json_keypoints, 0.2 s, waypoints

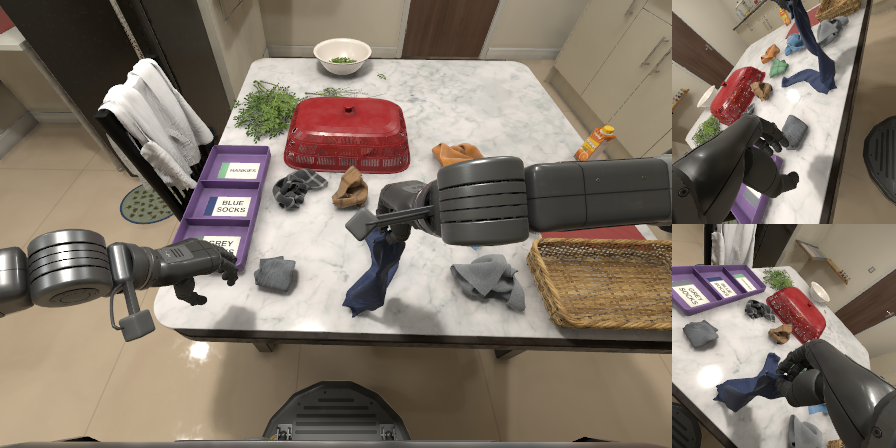R 344 -89 249, -1 0 -100, 98 22 -1, 0, tips 17 47 121, 24 59 126, 4 55 124, -12 52 122, -28 54 109. L 302 218 145, 0 -1 -100, -71 70 0, 39, tips 15 -19 124, 21 -74 125, 4 -74 125, -13 -75 122, -28 -76 109. Base. Head 0 52. Camera 77 1 641, 60 0 -80, 0 -100 0
{"right": {"points": [344.9, -88.6, 368.7, 334.0, -90.9, 248.8, 353.5, -86.6, 248.6], "thumb": [17.0, 46.9, 121.4], "index": [23.5, 58.9, 125.7], "middle": [3.6, 55.2, 124.0], "ring": [-12.2, 52.2, 121.7], "little": [-27.8, 53.8, 109.2]}, "left": {"points": [302.0, 218.9, 265.3, 280.4, 239.2, 145.3, 322.6, 197.3, 145.4], "thumb": [14.9, -19.5, 124.3], "index": [20.9, -74.0, 125.1], "middle": [3.9, -73.9, 125.1], "ring": [-12.9, -75.0, 121.6], "little": [-27.9, -76.3, 109.4]}, "base": [0.0, 0.0, 0.000], "head": [0.001, 0.906]}

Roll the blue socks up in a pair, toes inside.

{"right": {"points": [343.1, -79.6, 378.3, 331.3, -82.8, 258.5, 350.5, -77.2, 258.2], "thumb": [19.4, 69.4, 109.3], "index": [20.0, 40.3, 118.5], "middle": [4.0, 49.4, 121.2], "ring": [-12.2, 53.0, 121.7], "little": [-27.8, 53.7, 109.2]}, "left": {"points": [301.8, 218.9, 265.4, 280.2, 239.3, 145.3, 322.6, 197.3, 145.4], "thumb": [15.1, -19.5, 124.3], "index": [20.9, -74.0, 125.0], "middle": [4.0, -73.9, 125.0], "ring": [-12.9, -74.3, 121.6], "little": [-27.8, -75.7, 109.4]}, "base": [-0.2, 0.2, 0.000], "head": [-0.001, 0.904]}
